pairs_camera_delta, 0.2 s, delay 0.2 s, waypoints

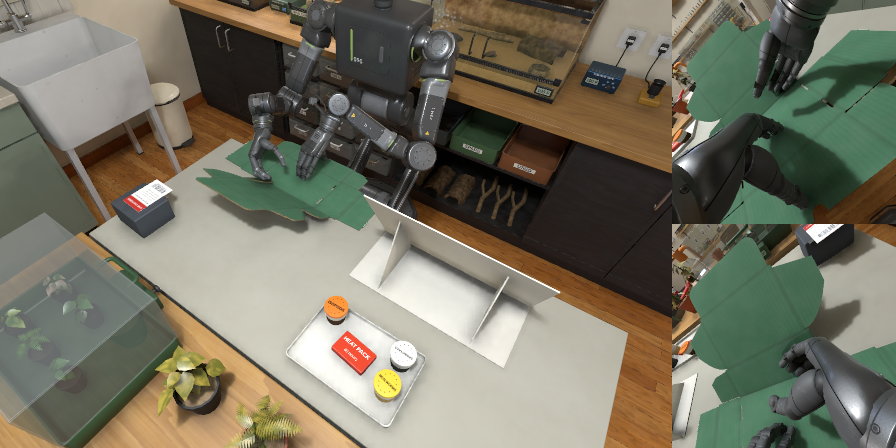R -192 -171 1218, 65 76 -8, -76 65 -2, 45, tips 15 16 124, 21 76 125, 4 77 125, -13 78 122, -28 80 109. L -79 -195 1306, -2 67 74, 71 -51 48, 96, tips 15 12 123, 21 -106 124, 4 -107 125, -13 -107 122, -28 -104 102. Base. Camera 1660, 1 -67 -75

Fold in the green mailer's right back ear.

R: position x=-16 y=-20 z=-4 rotation rx=-3.1 ry=-3.3 rz=+7.3 grip=+1 thumb thumb_x=+0 thumb_y=+1 thumb_z=+0 index index_x=+0 index_y=+1 index_z=+0 middle middle_x=+0 middle_y=-1 middle_z=+0 ring ring_x=+0 ring_y=+0 ring_z=+0 little little_x=+0 little_y=+0 little_z=+0 | L: position x=+6 y=+3 z=+1 rotation rx=+1.0 ry=+2.1 rz=+0.8 grip=-2 thumb thumb_x=+0 thumb_y=-8 thumb_z=+2 index index_x=+0 index_y=+4 index_z=+1 middle middle_x=+0 middle_y=+4 middle_z=+1 ring ring_x=+0 ring_y=+2 ring_z=+0 | base forward=+0 left=+0 turn_left=+0.0
